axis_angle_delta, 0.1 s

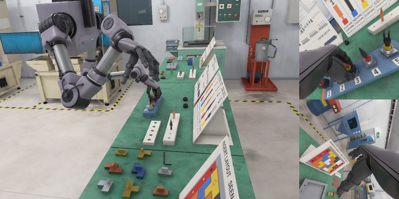R 483 -506 443, 2 -57 -82, 96 -23 19, 96, tips 15 -12 123, 26 105 124, 5 106 125, -16 106 122, -40 102 103. L 370 269 61, 0 0 -100, -100 -8 0, 25, tips 15 -27 124, 22 -67 126, 5 -66 125, -11 -40 62, -27 -38 56. Base. Camera 670 -1210 666, -20 90 -38, 98 19 -6

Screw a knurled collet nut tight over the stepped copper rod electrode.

right position: 0.0 0.0 0.0
left position: 0.0 0.1 0.0; rotation: 0.00 0.00 -1.00 11.2; gripper: 1.0; thumb: 0.2 -2.0 -0.6; index: -0.1 1.3 -0.4; middle: 0.0 1.0 -0.4; ring: 0.0 0.0 -0.3; little: 0.0 0.0 -0.1
base: 0.0 0.0 0.0
